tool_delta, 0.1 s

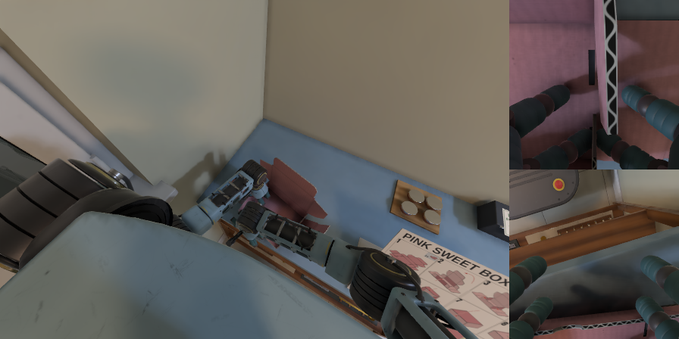R -28 729 188, -10 99 10, -69 -14 71, 70, tips 19 -43 130, 19 43 129, -19 43 129, -19 -43 129. L 15 756 339, 8 99 7, -70 0 72, 39, tips 19 29 131, 19 -26 132, -19 -6 126, -19 8 127. Base. Head 30 58. Camera 777, 0 85 53, 100 0 0

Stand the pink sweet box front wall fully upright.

R474502492500500500501t500501499i500500500m500500500r500500500 L502501511500500500498t500500500i500502501m500510495r500489495 B500500500
